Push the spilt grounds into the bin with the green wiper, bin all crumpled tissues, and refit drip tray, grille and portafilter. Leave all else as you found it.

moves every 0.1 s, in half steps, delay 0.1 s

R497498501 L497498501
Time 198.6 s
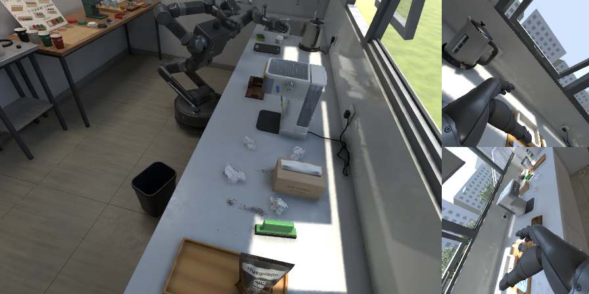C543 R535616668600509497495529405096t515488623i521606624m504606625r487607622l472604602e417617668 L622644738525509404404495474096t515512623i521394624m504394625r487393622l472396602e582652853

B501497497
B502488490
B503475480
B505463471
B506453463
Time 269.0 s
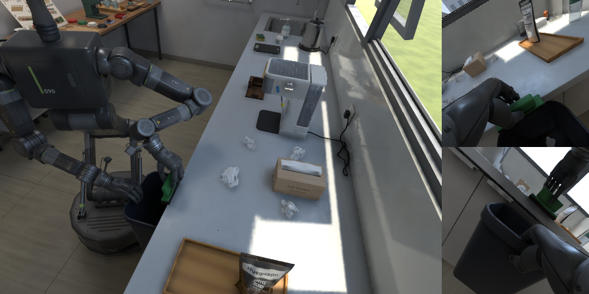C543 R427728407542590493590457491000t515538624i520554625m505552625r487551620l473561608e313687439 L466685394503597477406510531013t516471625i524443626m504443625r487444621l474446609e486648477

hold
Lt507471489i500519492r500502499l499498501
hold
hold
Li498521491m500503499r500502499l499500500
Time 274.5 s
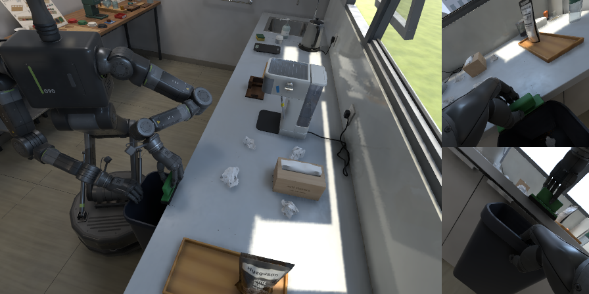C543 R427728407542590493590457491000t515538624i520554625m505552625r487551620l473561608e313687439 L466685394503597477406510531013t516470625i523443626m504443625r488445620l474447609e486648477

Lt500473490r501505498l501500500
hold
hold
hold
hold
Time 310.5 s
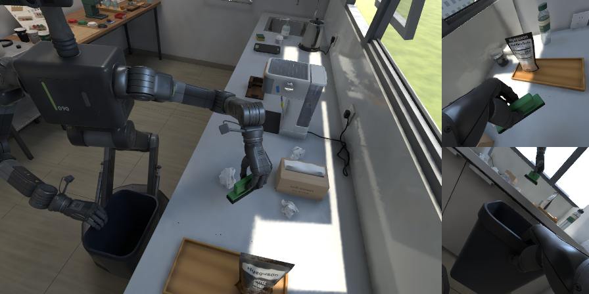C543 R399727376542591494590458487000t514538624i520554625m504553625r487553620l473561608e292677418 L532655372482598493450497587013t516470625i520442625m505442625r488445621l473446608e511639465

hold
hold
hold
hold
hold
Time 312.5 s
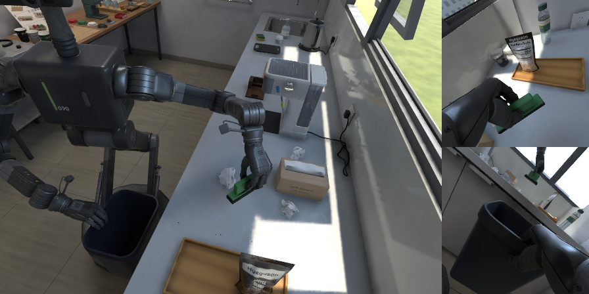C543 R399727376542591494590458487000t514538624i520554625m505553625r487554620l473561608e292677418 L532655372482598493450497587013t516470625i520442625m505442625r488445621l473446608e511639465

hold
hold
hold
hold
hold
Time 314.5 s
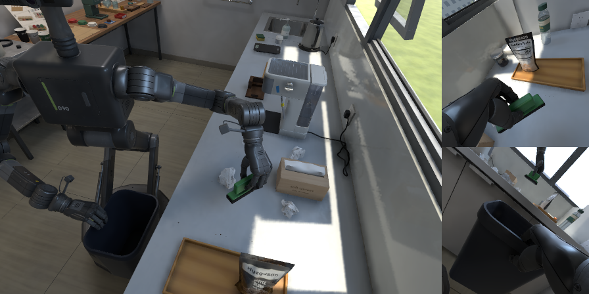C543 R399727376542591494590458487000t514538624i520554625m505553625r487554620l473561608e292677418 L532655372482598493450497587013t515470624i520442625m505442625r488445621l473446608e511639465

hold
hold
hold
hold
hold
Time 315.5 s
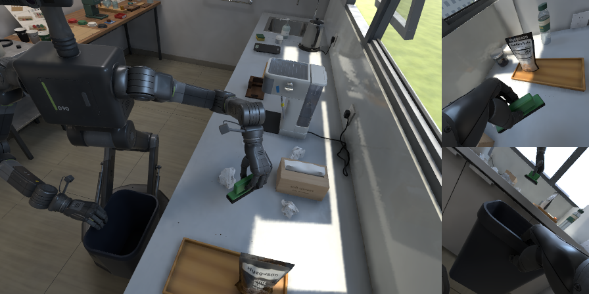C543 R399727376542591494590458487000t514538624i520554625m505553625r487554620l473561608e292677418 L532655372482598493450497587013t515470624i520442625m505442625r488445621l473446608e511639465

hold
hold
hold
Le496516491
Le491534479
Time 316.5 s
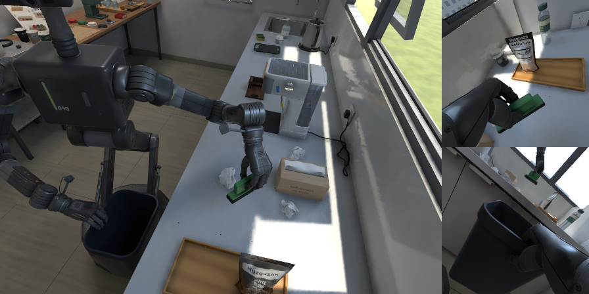C543 R399727376542591494590458487000t515538624i520554625m505553625r487554620l473561608e292677418 L532654372482598493450497586013t515470624i520442625m505442625r488445621l473445608e508650458

L501500494500504500500e492524470
L508504491500508500500e499508481
L521508484500516500500
L536512474500526500500
L544518468500532500500
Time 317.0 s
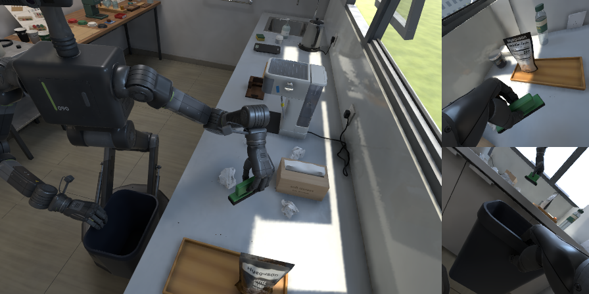C543 R399727376542591494590458487000t515538624i520554625m505553625r487554620l473561608e292677418 L535656370481598494458497591013t515470625i520442625m505442625r488445620l473445608e508653450

L548520465497534501500
L549520463497536501500
L549520463497538501500
L549520463498538499500
L547520462498536499500
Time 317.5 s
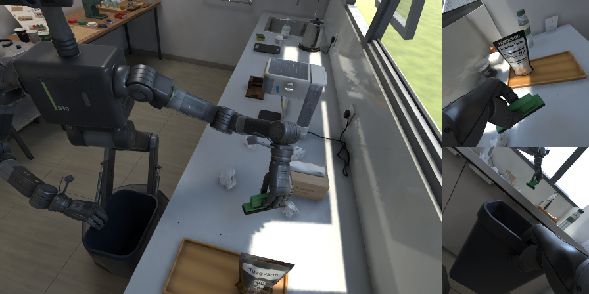C543 R399727376542591494590458487000t515538624i520554625m505553625r487554620l473561608e292677418 L549663360479598500492498600013t515470625i520442625m505442625r488445620l473445608e516642439

L542524467497532501500
L537530473497526501500
L528538484498518499500
L516548493499510497500
L502552497501504498500
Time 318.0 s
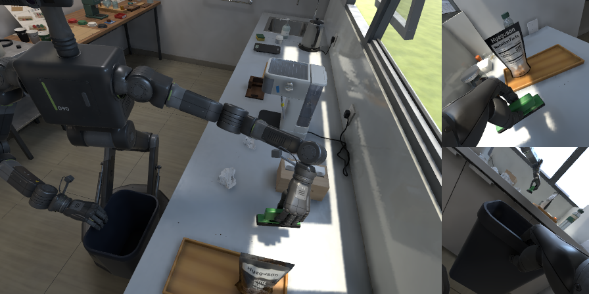C543 R399727376542591494590458487000t515538624i520554625m505553625r487554620l473561608e292677418 L560672354479598504516499599013t515470625i520442625m505442625r488445620l473445608e519632425

L498548499
L497538501
L497526501
L496516500
L497508501
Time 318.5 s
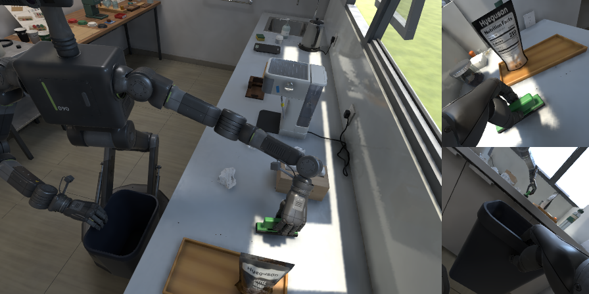C543 R399727376542591494590458487000t515538624i520554625m505553625r487554620l473561608e292677418 L560683353479598505517499599013t515470625i520442625m505442625r488445620l473445608e517636423

Rt503532484i500485493r501496498 L497504501
hold
hold
hold
hold
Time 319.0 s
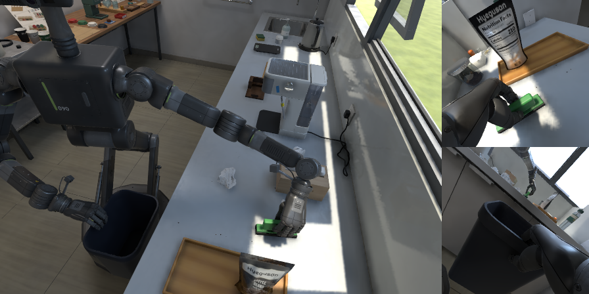C543 R399727376542591494590458487000t515538624i519554625m505553625r487554620l473561608e292677418 L560685353479598505517499599013t515470625i520442625m505442625r488445620l473445608e517636422

hold
L497494501
hold
hold
hold
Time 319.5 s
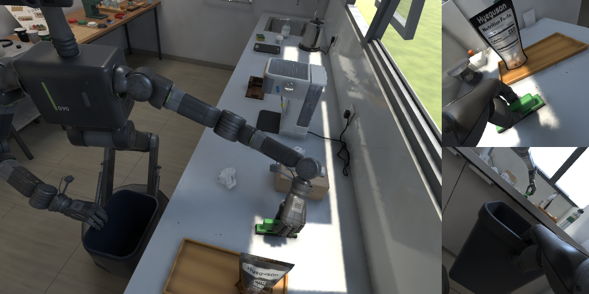C543 R399727376542591494590458487000t515538624i519554625m505553625r487554620l473561608e292677418 L560684353479598505517499599013t515470625i520442625m505442625r488445620l473445608e517636422

hold
hold
hold
hold
L497498501t499477492i500514495r501505498
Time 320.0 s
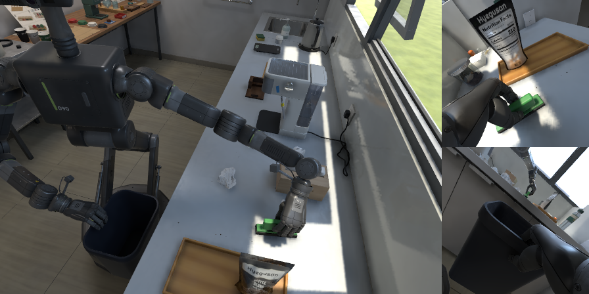C543 R399727376542591494590458487000t515538624i519554625m505553625r487554620l473561608e292677418 L560684353479598505517499599013t515470625i520442625m505442625r488445620l473445608e517636422

L497500501t499490497i500506498m500501499r500502499
Lt500501500i500499500m500499500r500499500
Lt500501500r500499500l500499500
L497498501t500501500i500498500m500498500r500498500l500497500
Lt500501500i500498500m500497500r500498500
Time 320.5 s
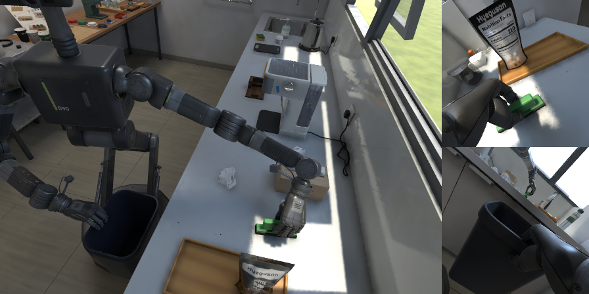C543 R399727376542591494590458487000t515538624i519554625m505553625r487554620l473561608e292677418 L560685353479598505517499599016t515472625i521441626m505441625r488443621l473444608e517636422

L496492500t500504500i500495500m500495500r500495500l500494500
L496486500t500508499i500490500m500490500r500488500l499488501
L497476501t500511500i500485500m500486500r500488501l499483501
L498466503t500511500i500485500m500485500r500485501l500486501
L499450506t500507500r500488501l500488500
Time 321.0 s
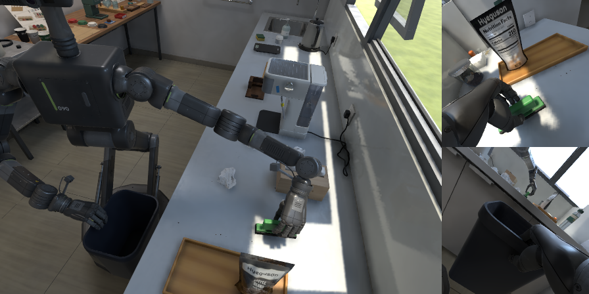C543 R399727376542591494590458487000t515538624i519554625m505553625r487554620l473561608e292677418 L560683353479598505517499599033t515479624i521431626m504431625r488433621l472432609e518635423

L498436511r500491500l500492500
L497426517
L498422520
L499436518
L497456512
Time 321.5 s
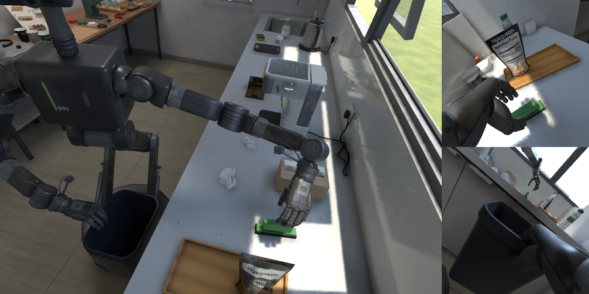C543 R399727376542591494590458487000t515538624i519554625m505553625r487554620l473561608e292677418 L560664357480598504517499599050t515486624i521421626m504421625r487420622l472418610e521628429

L498478508
hold
hold
hold
hold
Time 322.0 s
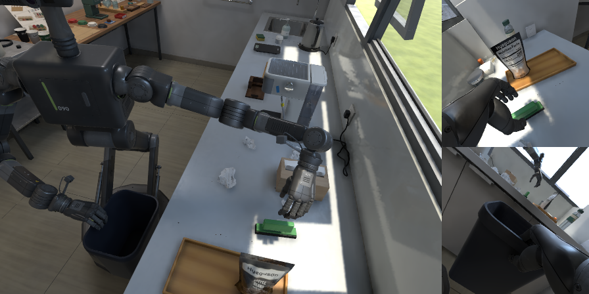C543 R399727376542591494590458487000t515538624i519554625m505553625r487554620l473561608e292677418 L560660359479598505517499599050t515486624i521421626m504421625r487420622l472418610e521628429

hold
hold
hold
hold
hold
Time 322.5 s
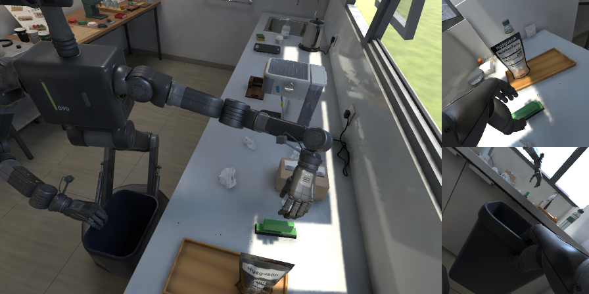C543 R399727376542591494590458487000t515538624i519554625m505553625r487554620l473561608e292677418 L560660359479598505517499599050t515486624i521421626m504421625r487420622l472418610e521628429

hold
hold
Rt504532484i500484493
hold
hold
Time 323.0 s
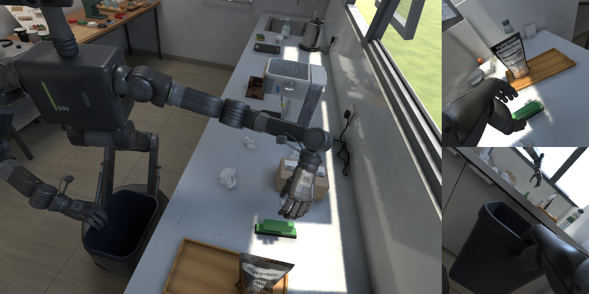C543 R399727376542591494590458487000t515538624i518554625m505553625r487554620l473561608e292677418 L560660359479598505517499599050t515486624i521421626m504421625r487420622l472418610e521628429

Ri502482492m499490495 Lt500501500i501497500m500499500
Lt500508501i501489501m500493501r500509498l501503500
Lt500518501i502484501m501484501r501527483l503523495
Ri503481491m501494497 Lt500522499i502478499m502477500r502539459l507542475
Lt500518497i502486498m502479499r502530453l506538457
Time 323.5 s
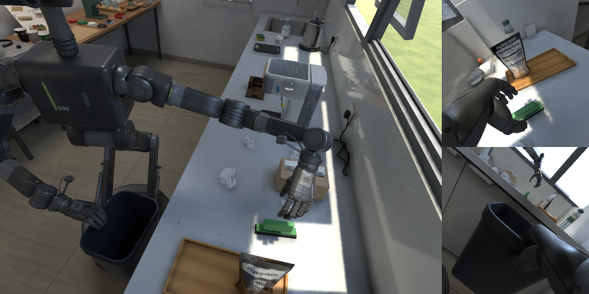C543 R399727376542591494590458487000t515538624i516554625m503552625r487552619l473561608e292677418 L560660359479598505517499599067t515494626i522411627m505414626r488431618l474425609e521628429

Li501490498r502513465l503519459
Ri500484493m501493496r500499500 Lt500505499r501502485l500502474
Ri499486494 Ll500499492
Ri498488495 Lr500499496l500499495
Ri497490495r501496498 Lr500499496
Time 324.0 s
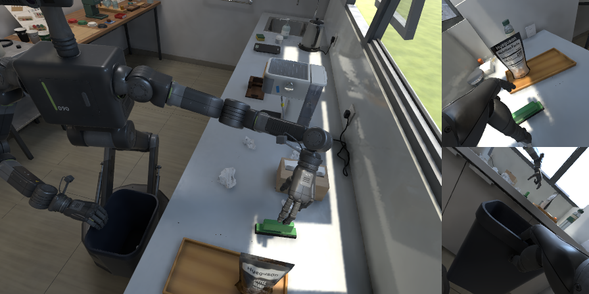C543 R399727376542591494590458487000t516538624i523554625m503553625r487554620l473561608e292677418 L560660359479598505517499599096t515512623i524394624m506393625r490461570l479461562e521628429

Rt502532484i498487495 Lt500491501i500507501m500505500l500500498
Ri499485494 L499500502499494497500t500490501i500508501
L500502504501488494500t500492501i500507501m500505500
L501504510502480492500i500503500m500505500
L502506513502474489500m500505500
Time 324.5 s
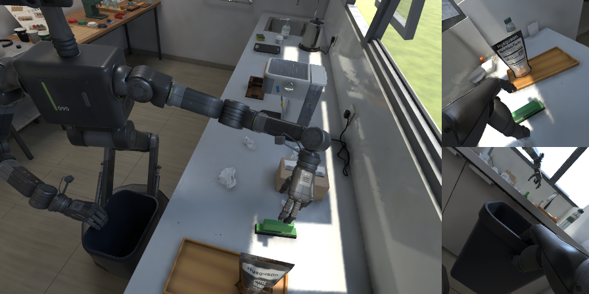C543 R399727376542591494590458487000t516538624i521554625m503553625r487553620l473561608e292677418 L561661359482598504511498599088t515503624i523402625m506399625r490460566l479461560e520631433

L504510514503470488500t500497500m500501500
L505508515504468486500t501500500m500502500
L505508515504468486500t500501500
L504510514504468486500t500502500m500502500
L505510512504468486500
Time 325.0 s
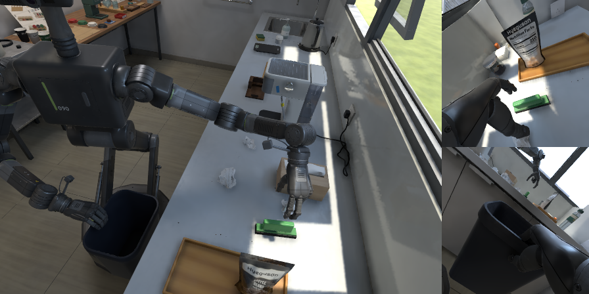C543 R399727376542591494590458487000t515538624i521554625m503553625r487554620l473561608e292677418 L563664363493600503481496598085t515503624i523403625m506403625r490460566l479461560e516642441

L505510512503468488500
L505510512503468488500
L506508513504468486500
L505508515504468486500e492510521
L506510517504470486500
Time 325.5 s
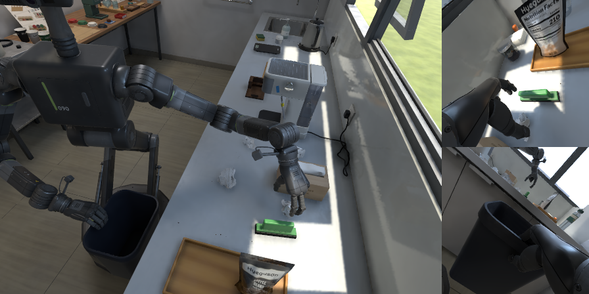C543 R399727376542591494590458487000t515538624i521554625m503553625r487554620l473561608e292677418 L565667367505600505451498587085t515503624i523403625m506403625r490460566l479461560e513647447

L508508518504470486500
L509508521504468486500
L510508522504468486500
L510508522504470486500
L510508522505472487500
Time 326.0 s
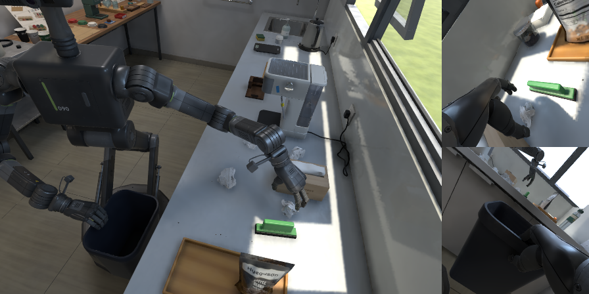C543 R399727376542591494590458487000t515538624i521554625m503553625r487554620l473561608e292677418 L569670373516598510428504569085t515503624i523403625m506403625r490460566l479461560e510650451

L508506518504474489500
Rt501532484m501491495 L505504512502482492500
L503500506501490494500
hold
hold
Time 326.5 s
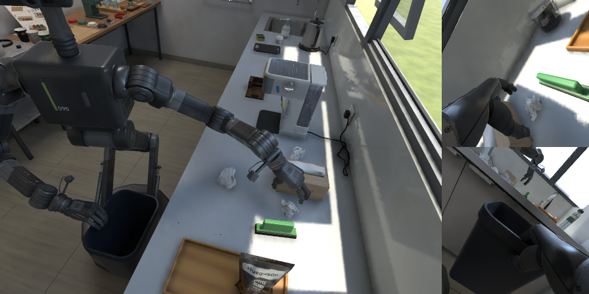C543 R399727376542591494590458487000t515538624i521554625m503553625r487554620l473561608e292677418 L571671378522596516417509556085t515503624i523403625m506403625r490460566l479461560e509651451

hold
hold
hold
L499500497
hold
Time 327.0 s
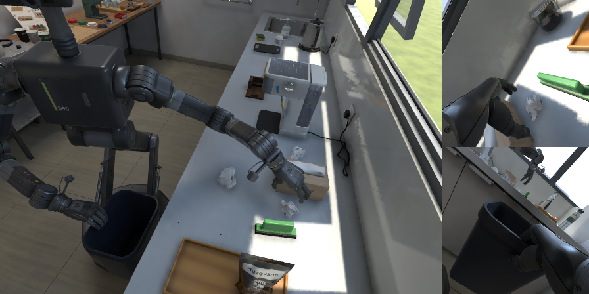C543 R399727376542591494590458487000t515538624i521554625m503553625r487554620l473561608e292677418 L571671378521596516417509556085t515503624i523403625m506403625r490460566l479461560e509651451

hold
hold
hold
hold
hold
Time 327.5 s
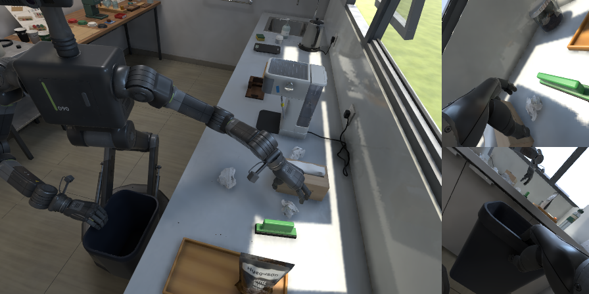C543 R399727376542591494590458487000t515538624i521554625m503553625r487554620l473561608e292677418 L571671377521596516417509556085t515503624i523403625m506403625r490460566l479461560e509651451

hold
hold
hold
Rt500532484r500498499
L499504497t500494500i500505500m500505500
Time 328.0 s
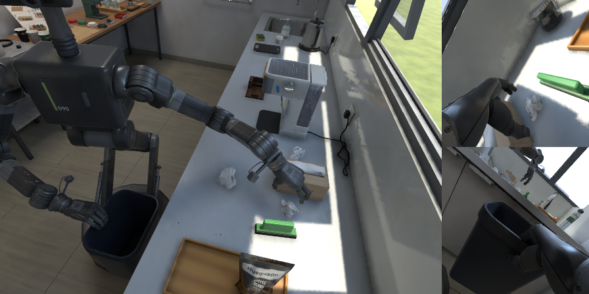C543 R399727376542591494590458487000t515538624i521554625m503553625r487554620l473561608e292677418 L571671377521596516417509556085t515503624i523403625m506403625r490460566l479461560e509651451

L505514496502498501500
L512530495i500505500m500505500
L520548493t500495500i500505500m500505500
L521558491t500495500i500505500m500505500
L515556495t500495500i500505500m500505500e496506495
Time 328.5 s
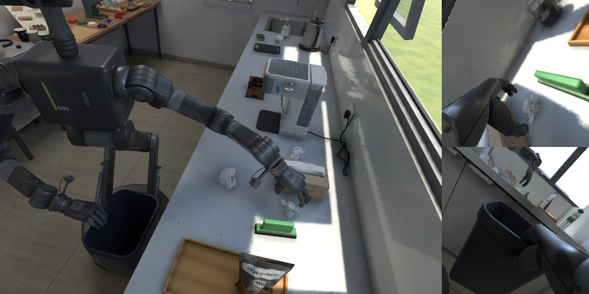C543 R399727376542591494590458487000t514538624i521554625m503553625r487554620l473561608e292677418 L575680376521596517417508555071t515496624i523411625m506410625r490460566l479461560e509653449

L508548498t500495500i500505500m500505500
L504540500t500495500i500505500m500505500
L500528500t500495500i500505500m500505500
L498516499t500496500i500505500m500505500
L498508499t500496500i500505500m500505500
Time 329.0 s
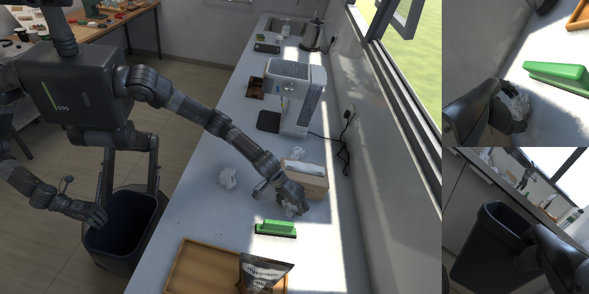C543 R399727376542591494590458487000t514538624i521554625m503553625r487554620l473561608e292677418 L577692376521596517417508555056t515489624i523418625m506418625r490460566l479461560e507655449

Lt500496500i500505500m500505500
Lt500496500i500505500m500505500
Lt500496500i500505500m500505500
Lt500496500i500505500m500505500
Rm502490494 Lt500495500i500505500m500505500
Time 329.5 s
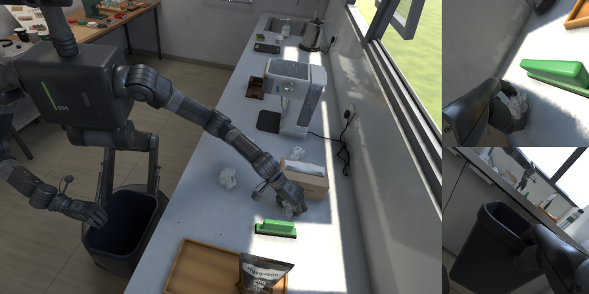C543 R399727376542591494590458487000t514538624i521554625m503553625r487554620l473561608e292677418 L577692376521596517417508555044t515485624i523426625m506425625r490460566l479461560e507655449

Li500505500m500505500
Lt501495500i500505500m500505500
Lt501495500i500505500m500505500
Lt501495500i500505500m500505500
Lt500495500i500505500m500505500
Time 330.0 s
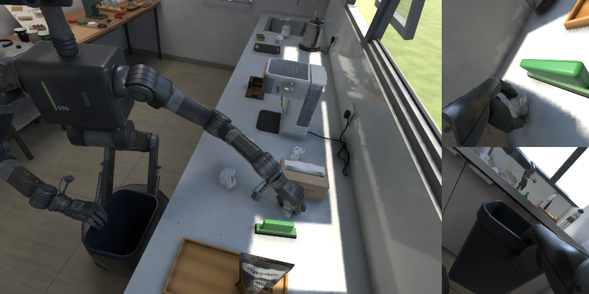C543 R399727376542591494590458487000t515538624i521554625m505553625r487554620l473561608e292677418 L577693376521596517417508555032t515480624i523433625m506433625r490460566l479461560e507655449

Lt500495500i500505500m500505500
Lt500494500i500506500m500505500
Lt500494500i500506500m500505500
Lt501494500i500506500m500505500
Lt501493500i500506500m500505500
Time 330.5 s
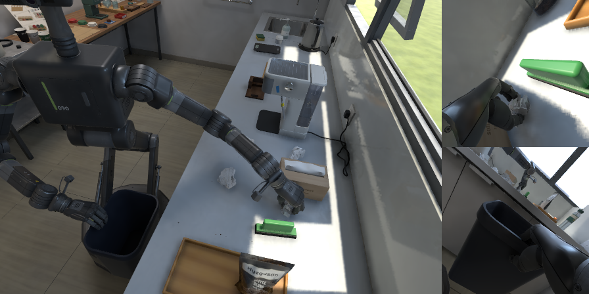C543 R399727376542591494590458487000t515538624i521554625m505553625r487554620l473561608e292677418 L577693376521596517417508555020t514474625i523440626m506440626r490460566l479461560e507655449

Lt501493500i500507500m500506500
Lt500493499i500507499m500506499
Lt500492499i500508498m500506499
L499496497t500492499i500507498m500506499
L499488497m500505500
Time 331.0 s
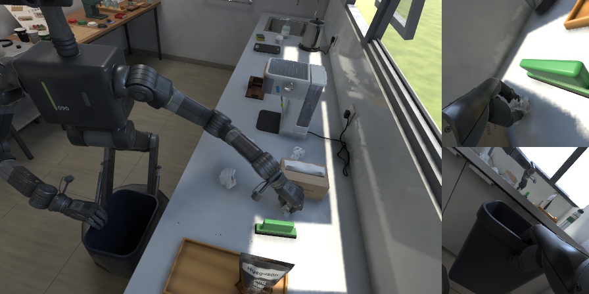C543 R399727376542591494590458487000t515538624i521554625m505553625r487554620l473561608e292677418 L577693376521596517417508555004t514467625i524449626m506447626r490460566l479461560e507655449

L498478499t501498500m500506500
L498466499t502485495i497506497m499507496r500500499l500500499
L498450499t503471489i495513495m498513492r500500497l501500497
L498434499t505459480i493518492m498517488
L498424499r500500497
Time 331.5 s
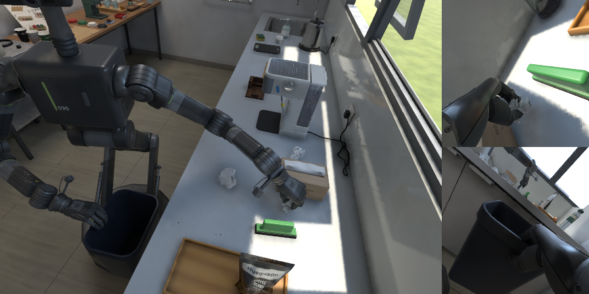C543 R399727376542591494590458487000t515538624i521554625m505553625r487554620l473561608e292677418 L577684376521596517417509555000t515464625i524450626m508451625r490460564l479461558e509652449

L498430499i493519491m496517489r500500497l501500497
L498446499m498518489r500500497
L498468499t505463481m498518489r500500497
L498484499r500500497l500500498
Rt502532485i499486494m500489494 Ll500500498
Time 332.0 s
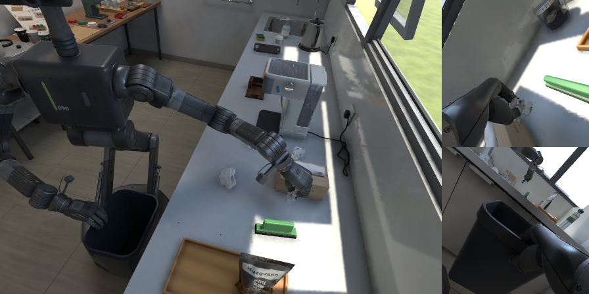C543 R399727376542591494590458487000t515538624i521554625m505553625r487554620l473561608e292677418 L577670376521596517417508555000t515463624i524451625m506451626r491460560l480461555e511648448

Lr500499497
Ll500499498
hold
Lr499499499
Ll500499499
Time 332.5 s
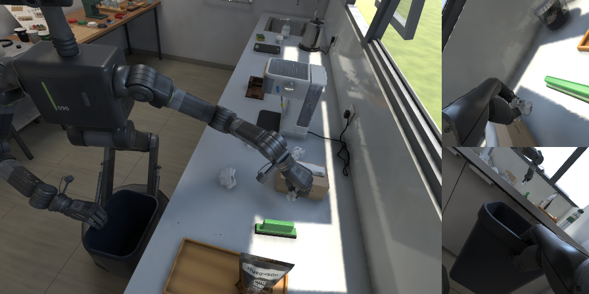C543 R399727376542591494590458487000t515538624i520554625m503553625r487554620l473561608e292677418 L577670376521596517417508555000t515463624i524451625m506451626r491459557l479460552e512648448

Lr499499499
Lr500498499
Ll500499500
hold
hold
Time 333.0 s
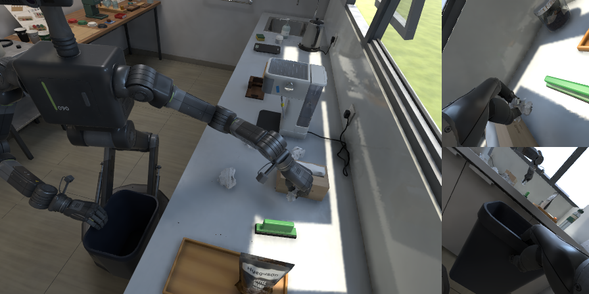C543 R399727376542591494590458487000t515538624i520554625m503553625r487554620l473561608e292677418 L577670376521596517417508555000t515463624i524451625m506451626r490457556l478459551e511648448

hold
hold
hold
hold
hold
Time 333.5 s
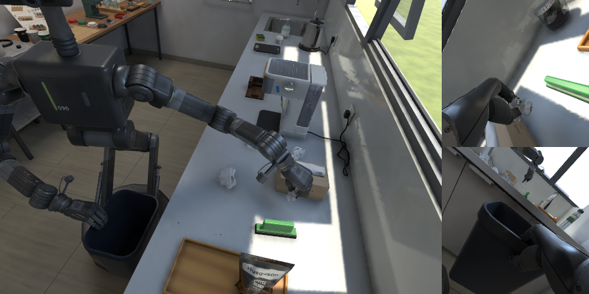C543 R399727376542591494590458487000t515538624i520554625m503553625r487554620l473561608e292677418 L577670376521596517417508555000t515463624i524451625m506451626r490457556l478458551e511648448

hold
hold
hold
Rt501532484i500485494m502490494
hold
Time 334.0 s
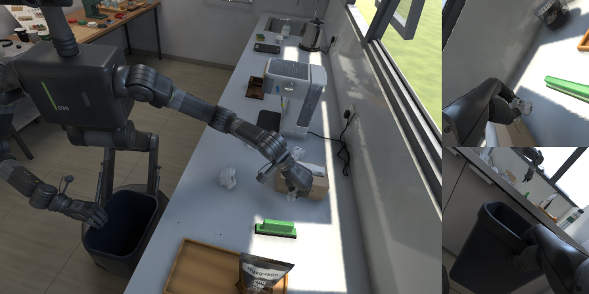C543 R399727376542591494590458487000t515538624i520554625m503553625r487554620l473561608e292677418 L577670376521596517417508555000t515463624i524451625m506451626r490457556l478458551e511648448

hold
Ri499487494
hold
hold
hold
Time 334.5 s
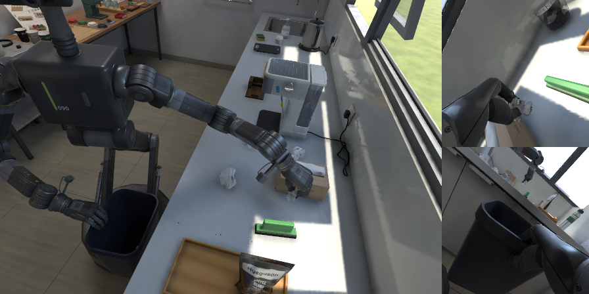C543 R399727376542591494590458487001t515538624i521554625m505553625r487555620l473561608e292677418 L577670376521596517417508555000t515463624i524451625m506451626r490457556l478458551e511648448

hold
hold
hold
hold
hold
